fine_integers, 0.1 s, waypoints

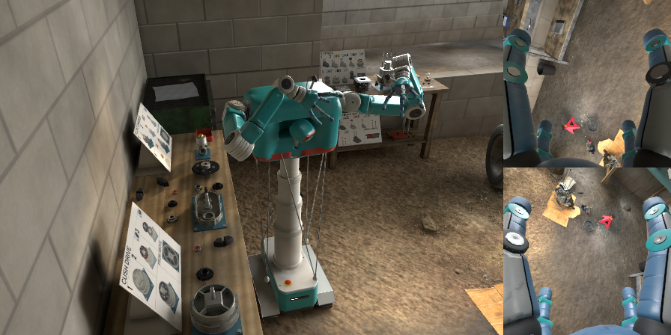R 304 68 517, 19 84 -50, 95 -28 -11, 126, tips 0 -73 123, 72 0 123, 0 72 123, -72 0 123. L 323 379 498, 73 -31 -61, -47 -87 -12, 126, tips 0 73 123, 73 0 123, 0 -73 123, -73 0 123. Base. Camera 1675 -529 1161, -84 17 -52, 21 98 -3
30373,6788,51653,-18503,-12942,-9595,12610,0,-7256,12322,7237,0,12328,0,7238,12328,-7237,0,12328,32324,37926,49842,26227,-7447,13337,12610,0,7273,12311,7281,0,12308,0,-7280,12308,-7278,0,12309,0,0,0

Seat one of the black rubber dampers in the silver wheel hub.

29744,6722,51853,-18494,-12960,-9655,12610,0,-7253,12323,7235,0,12329,0,7235,12329,-7235,0,12329,31695,37859,50042,26213,-7455,13394,12610,0,7274,12311,7282,0,12307,0,-7282,12307,-7282,0,12307,337,187,-186
